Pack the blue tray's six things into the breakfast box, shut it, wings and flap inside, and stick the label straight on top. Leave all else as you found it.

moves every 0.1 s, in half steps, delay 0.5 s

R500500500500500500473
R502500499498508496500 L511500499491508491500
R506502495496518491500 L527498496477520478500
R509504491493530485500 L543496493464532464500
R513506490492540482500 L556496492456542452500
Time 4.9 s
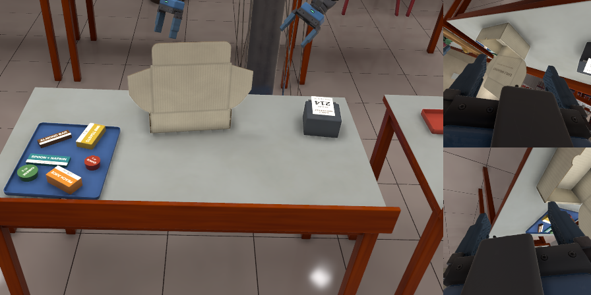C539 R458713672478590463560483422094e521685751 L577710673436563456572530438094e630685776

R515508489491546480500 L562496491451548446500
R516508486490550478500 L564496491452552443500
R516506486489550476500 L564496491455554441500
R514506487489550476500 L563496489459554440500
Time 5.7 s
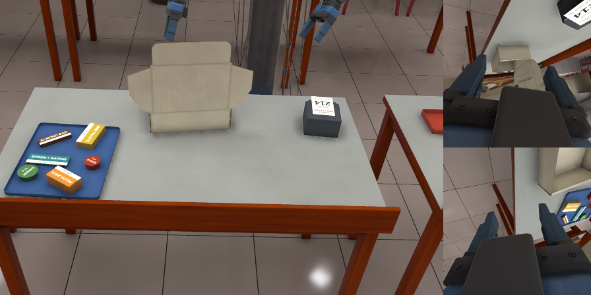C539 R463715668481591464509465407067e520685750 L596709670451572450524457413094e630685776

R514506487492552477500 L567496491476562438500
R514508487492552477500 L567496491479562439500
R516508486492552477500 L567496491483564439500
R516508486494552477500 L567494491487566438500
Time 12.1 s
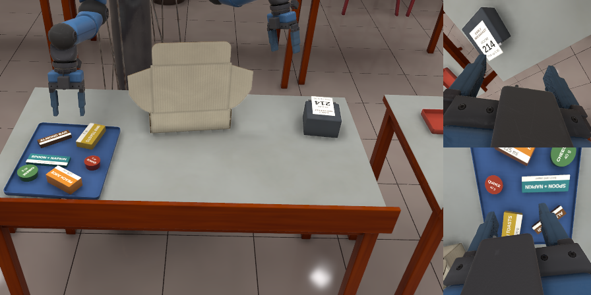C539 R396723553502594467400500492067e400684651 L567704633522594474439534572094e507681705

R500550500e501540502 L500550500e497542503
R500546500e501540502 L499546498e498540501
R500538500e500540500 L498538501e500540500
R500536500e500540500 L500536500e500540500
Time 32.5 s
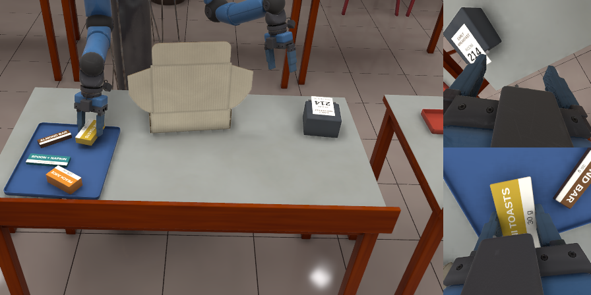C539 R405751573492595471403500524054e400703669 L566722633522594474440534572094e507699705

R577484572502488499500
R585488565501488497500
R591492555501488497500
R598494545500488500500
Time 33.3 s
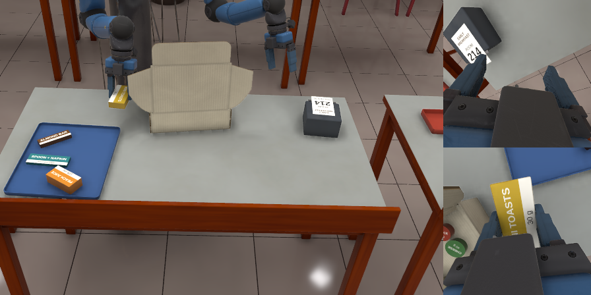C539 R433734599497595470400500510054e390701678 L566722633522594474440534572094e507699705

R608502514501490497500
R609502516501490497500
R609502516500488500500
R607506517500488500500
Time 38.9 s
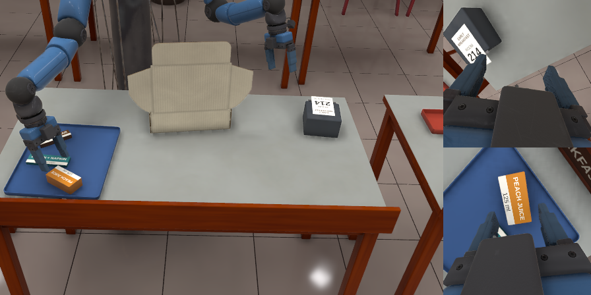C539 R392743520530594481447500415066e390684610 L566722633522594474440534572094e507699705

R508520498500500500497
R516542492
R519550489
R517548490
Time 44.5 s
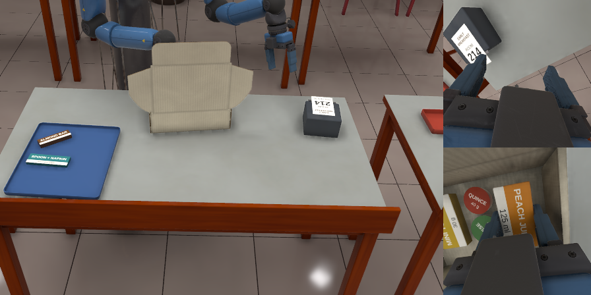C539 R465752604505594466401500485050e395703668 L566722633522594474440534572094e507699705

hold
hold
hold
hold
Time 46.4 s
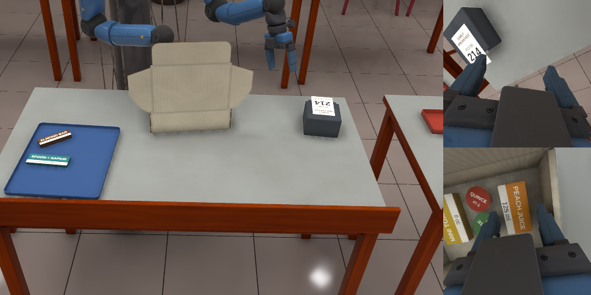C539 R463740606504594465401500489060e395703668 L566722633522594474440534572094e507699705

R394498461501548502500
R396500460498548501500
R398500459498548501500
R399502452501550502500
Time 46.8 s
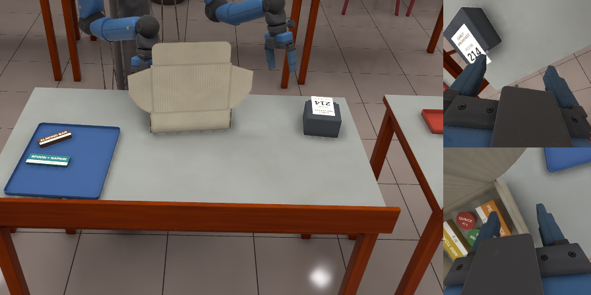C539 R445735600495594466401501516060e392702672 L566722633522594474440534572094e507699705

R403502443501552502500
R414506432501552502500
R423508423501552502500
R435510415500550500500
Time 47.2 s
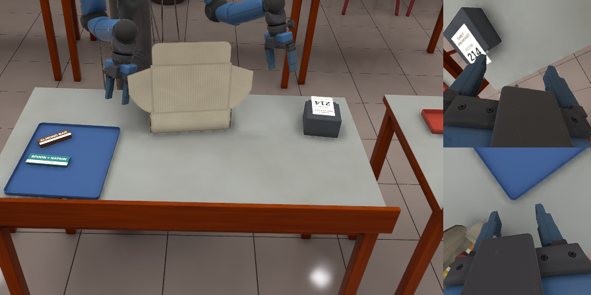C539 R419735590483594471416501554057e395702675 L566722633522594474440534572094e507699705

R445512409498548501500
R450512404499548503500
R454512404500548500500
R457516405500548500500
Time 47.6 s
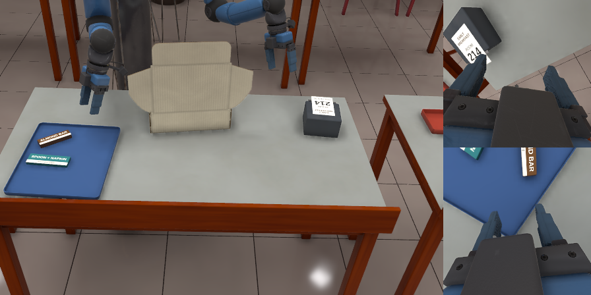C539 R400736576473594481443500582057e401703662 L566722633522594474440534572094e507699705

R463520414500546500500
R476528443498538501500
R487532473498526501500
R496522491498514501500
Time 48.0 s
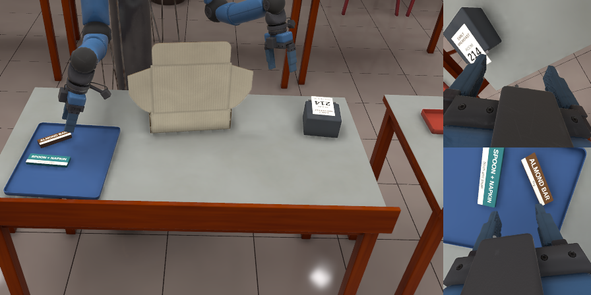C539 R389739555468594493477500597057e402699638 L566722633522594474440534572094e507699705

hold
hold
hold
R491522500499500498497
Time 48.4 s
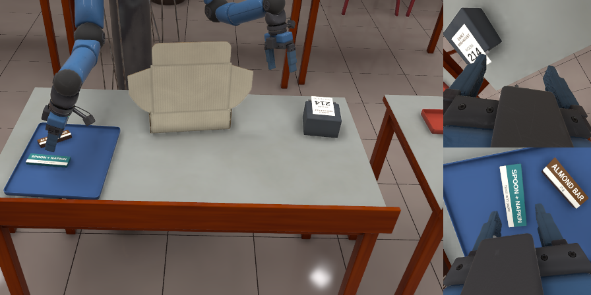C539 R383745542467594502505499600057e401692621 L566722633522594474440534572094e507699705

R482542499499500498496
R478550501
R478550501
R483540501
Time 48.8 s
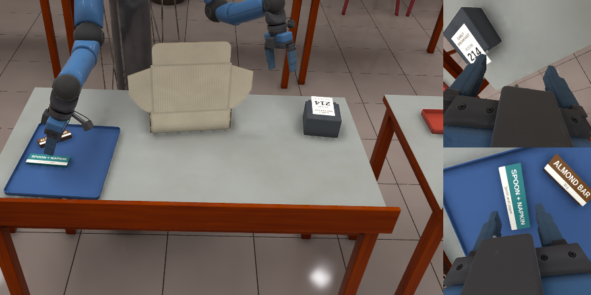C539 R383745542466594502507500600057e401692621 L566722633522594474440534572094e507699705

R489526501500500500497
R496512500
R500504500500500500497
hold
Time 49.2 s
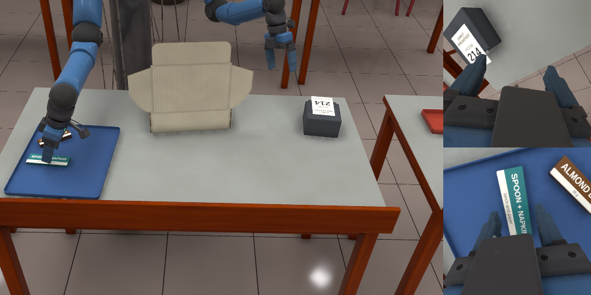C539 R379756542467594502507500600053e399692621 L566722633522594474440534572094e507699705

R500500500500500500497
hold
R500500500500498500497
hold
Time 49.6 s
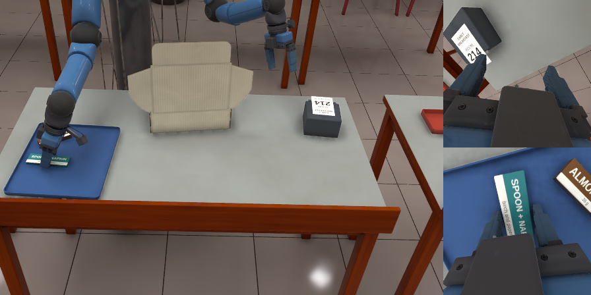C539 R377759542467594502507500600047e399691620 L566722633522594474440534572094e507699705

R501500502500500500500
hold
hold
hold
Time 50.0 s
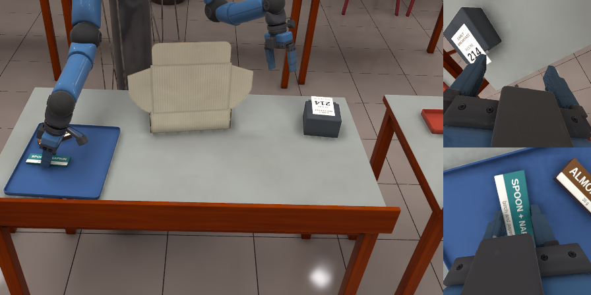C539 R377759542467594502507500600042e399691620 L566722633522594474440534572094e507699705

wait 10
R500472500
R501440502
R506418513500494500500
R516412530500488500500
R531436558501480502500
R544466581501470502500
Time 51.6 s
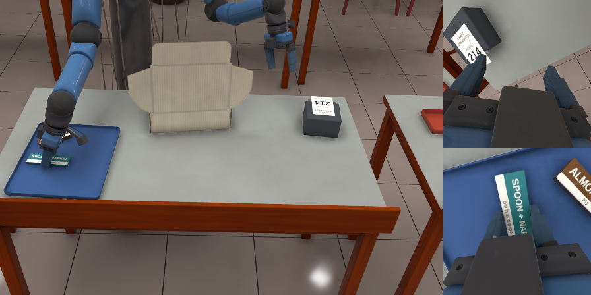C539 R377759543467594502507500600042e399692621 L566722633522594474440534572094e507699705

R551484593502464499500
R552488595502464499500
R550490596500464500500
R550490596500464500497
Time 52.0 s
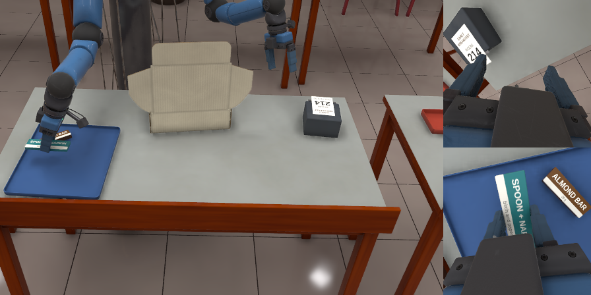C539 R380741547467594499500501600042e400696629 L566722633522594474440534572094e507699705

R554490594503464501496
R556490593503464501508
R562490586502462499500
R571492578501462497500
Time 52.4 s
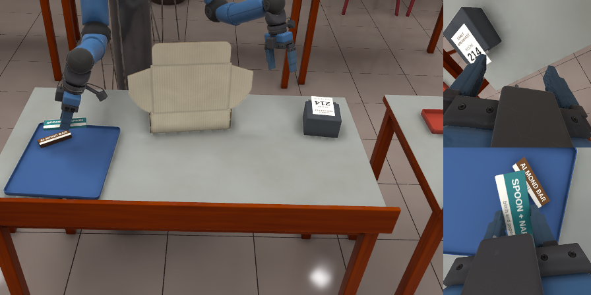C539 R391737567468594491474500597042e402702653 L566722633522594474439534572094e507699705

R583496565502462499500
R592498552502462499500
R601500537502462499500
R607502528501462497500
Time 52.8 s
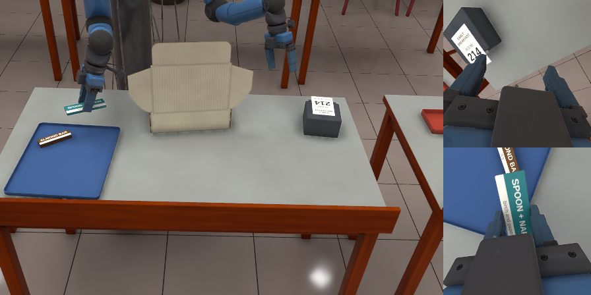C539 R403735588471594483448500586041e397703673 L566722633522594474440534572094e507699705

R612504519501462497500
R613504516500464500500
R615502515500464500500
R615502515501464497500
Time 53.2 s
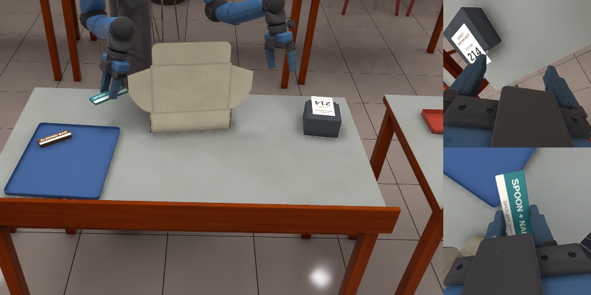C539 R422734601477594476426499567041e391702677 L566722633522594474440534572094e507699705

R615502515501462497500
R615502515502462499500
R615502515502464499500
R615504515501464497500
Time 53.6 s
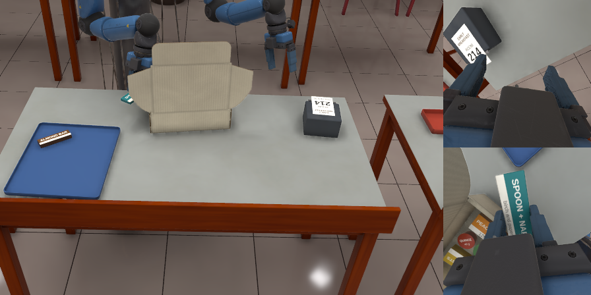C539 R446734605484594470410499544041e396703668 L566722633522594474440534572094e507699705

R613504516499464498500
R610510515499464498500
R589540507502472499500
R563566498502480499500
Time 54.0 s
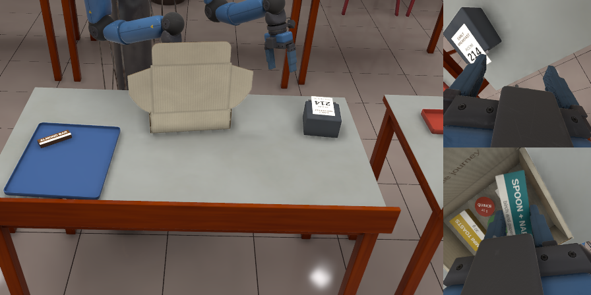C539 R468735608492594468402499521041e405703662 L566722633522594474440534572094e507699705

R533570491
R511562491499496498500
R501546493
R497530499499500498512
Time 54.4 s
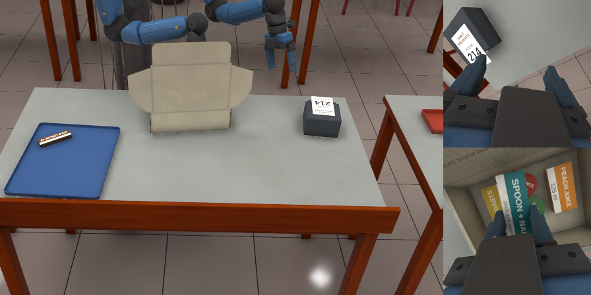C539 R495737612502594467400499491041e422700657 L566722633522594474440534572094e507699705

R498514501
hold
hold
hold
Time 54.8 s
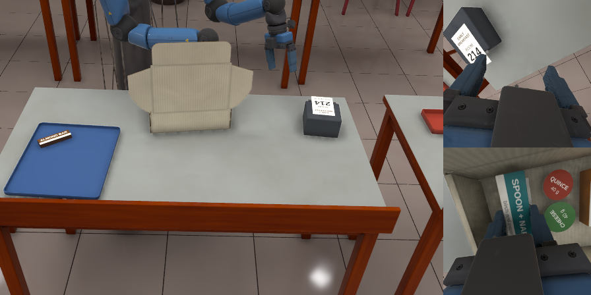C539 R501752610504594468401499485041e423700656 L566722633522594474440534572094e507699705

hold
hold
hold
R500474504
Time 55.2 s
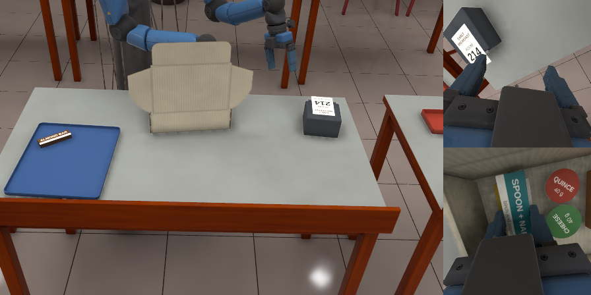C539 R501754610505594467401500485051e423700656 L566722633522594474440534572094e507699705

R495442509
R480420509500504500500
R460418503501510502497
R428444491501518502500
R402476479500524500500
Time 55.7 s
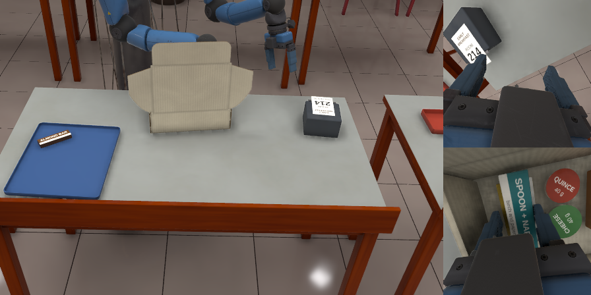C539 R501753610505594467401500485053e423700657 L566722633522594474440534572094e507699705

R391494473500526500497
R391498473500526500500
R391500473501528502500
R392500475501528502500
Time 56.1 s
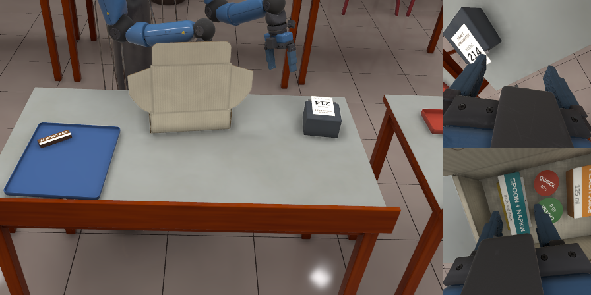C539 R495737611504594467401500490053e418701658 L566722633522594474439534572094e507699705

R392498475500528500500
R391498473500526500500
R391500473501526502500
R391500473499528503500
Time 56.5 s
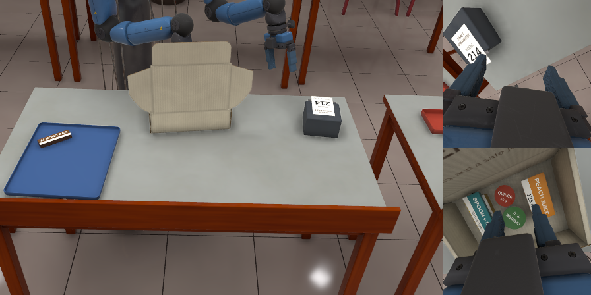C539 R471735606498595468400501509046e404703662 L566722633522594474440534572094e507699705

R391500469499528503500
R394502465500526500500
R397506462500526500500
R397508457499528503500
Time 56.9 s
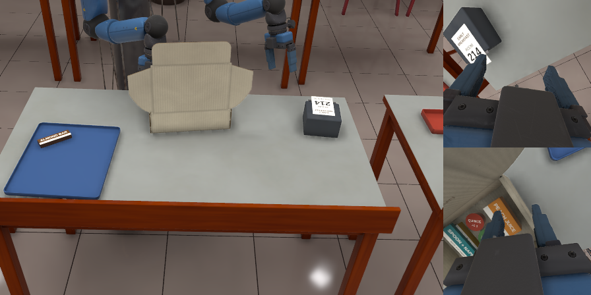C539 R447735600492595470404501529046e395703670 L566722633522594474440534572094e507699705

R399510452499528503500
R400512449501526502500
R401512447500526500500
R402512446500528500500
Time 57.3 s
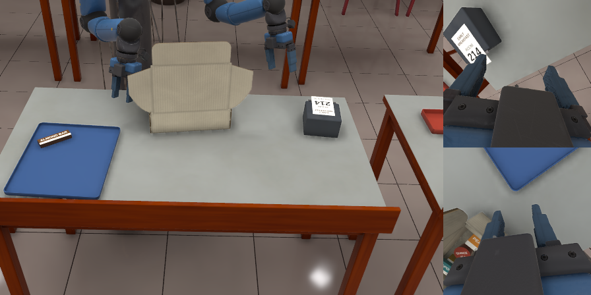C539 R426735594486595472411501546046e394702675 L566722633522594474440534572094e507699705

R406516449501528502500
R414520451499526503500
R440528466499520503500
R470532483501514502500
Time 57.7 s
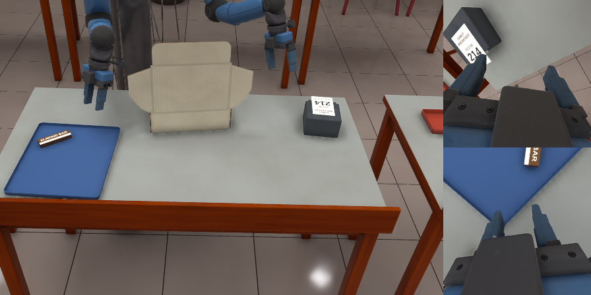C539 R401737583480595477424500565046e399703671 L566722633522594474440534572094e507699705

R490522493500508500500
hold
R500500500
hold
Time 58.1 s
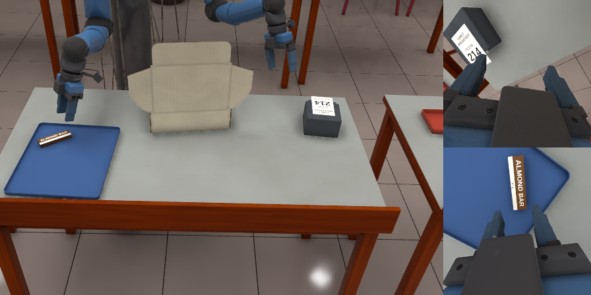C539 R382741572476595481439500579046e400703661 L566722633522594474440534572094e507699705

R497504499500500500497
R493520494500500500496
R488540492
R485550491500498500497
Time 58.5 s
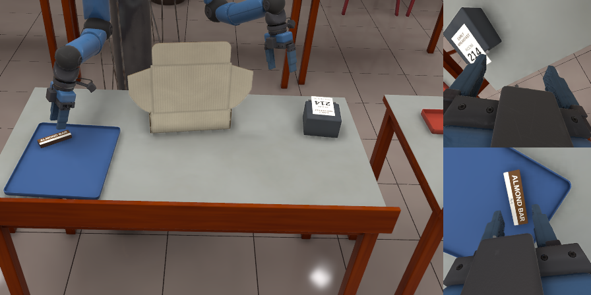C539 R380745571475595483442500582046e400703660 L566722633522594474440534572094e507699705

R485550491
R488540492498500501497
R493526494
R497512499500500500497
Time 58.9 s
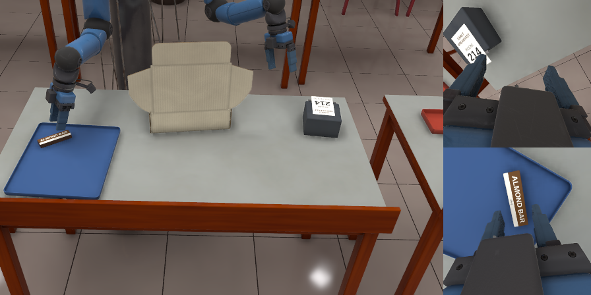C539 R378749570475595483442500582042e400703660 L566722633522594474440534572094e507699705

hold
R500500500500500500497
R500500500
R500500500500500500497
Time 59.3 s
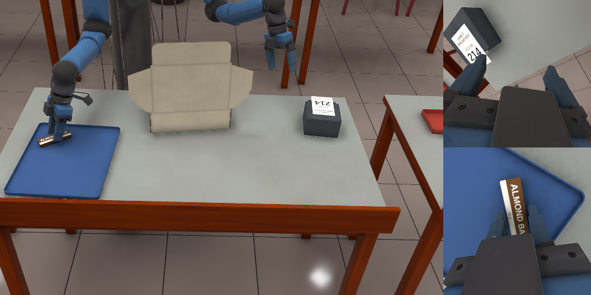C539 R376758569475595482442500581036e400703659 L566722633522594474440534572094e507699705

hold
hold
R500470500
R503440501500498500500
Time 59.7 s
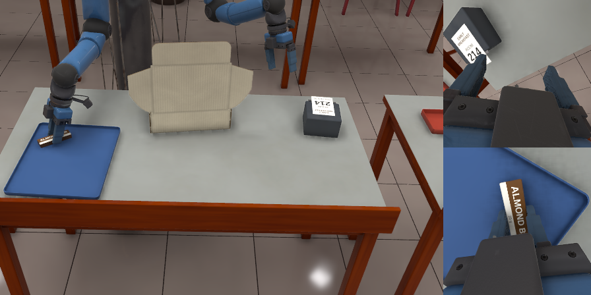C539 R375759568475595482442500581030e400703658 L566722633522594474440534572094e507699705

R514418507500494500500
R532414516500490500500
R560436530500478500500
R585466540500468500500
R598482545500464500500
R601486548502464499500
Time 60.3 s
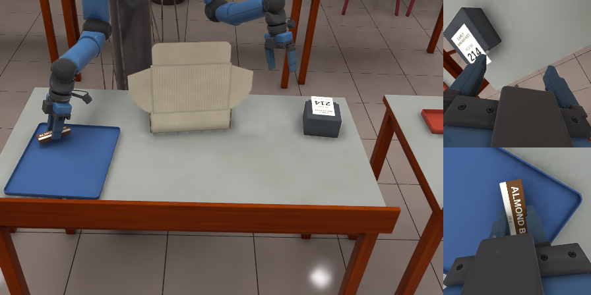C539 R376751569475595482441500581030e400703659 L566722633522594474440534572094e507699705

R601488548502464499500
R601490548500464500500
R601490548500464500500
R600490546501462497500
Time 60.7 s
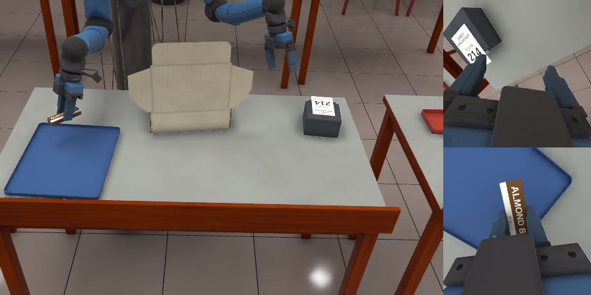C539 R391739576479595477427500569030e400703668 L566722633522594474440534572094e507699705

R602492545501462497500
R604496545502464499500
R606498544502464499500
R608500543501462497500
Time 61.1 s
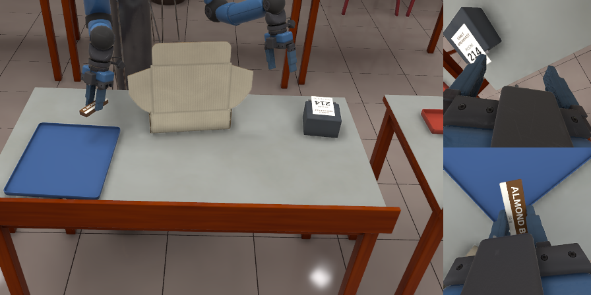C539 R413736586485595473411499546030e396702675 L566722633522594474440534572094e507699705

R607504541501462497500
R603512538500464500500
R591534526500470500500
R570558514502476499500
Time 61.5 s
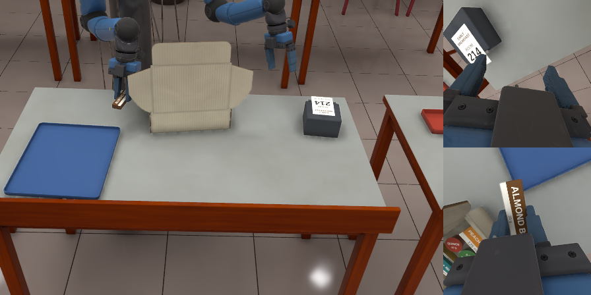C539 R435734596493595470402499520030e393702673 L566722633522594474440534572094e507699705

R540564501501486497500
R515558493
R503546492
R501530497500500500511
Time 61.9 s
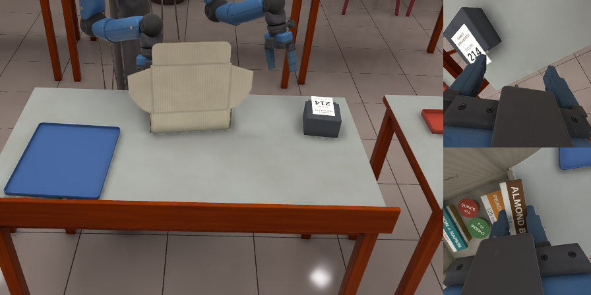C539 R456735604500595469400499496030e395703669 L566722633522594474440534572094e507699705

R501514502
R501504502
hold
hold
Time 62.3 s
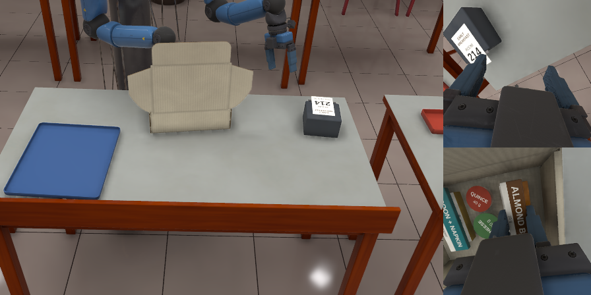C539 R465749604504595470401499485030e397703667 L566722633522594474440534572094e507699705

hold
hold
hold
R500480504
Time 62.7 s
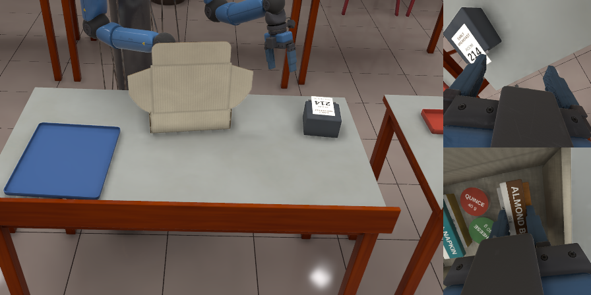C539 R465752604504595470401499485037e397703667 L566722633522594474440534572094e507699705

R498454510
R498434514
R498430519
R497442517
R497460512
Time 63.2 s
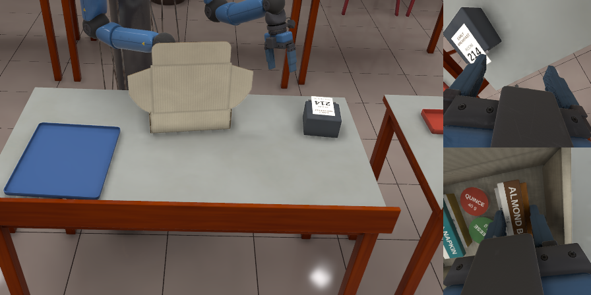C539 R465751605504595470401500485041e397703667 L566722633522594474440534572094e507699705

R499478507
hold
hold
hold
